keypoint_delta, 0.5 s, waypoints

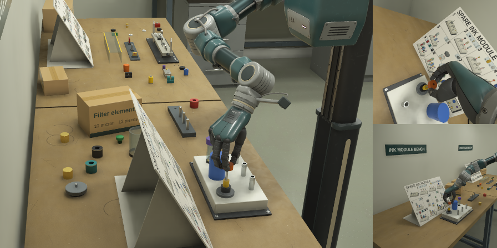R 138 678 1210, 0 100 0, -69 0 -73, 19, tips 15 30 124, 24 64 125, 6 64 125, -11 43 56, -22 42 51. Base. Camera 803, 2 43 90, 100 -5 0

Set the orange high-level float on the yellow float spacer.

R501511500485500490506500512t501509498i498495499m500495498r500500500l500500500
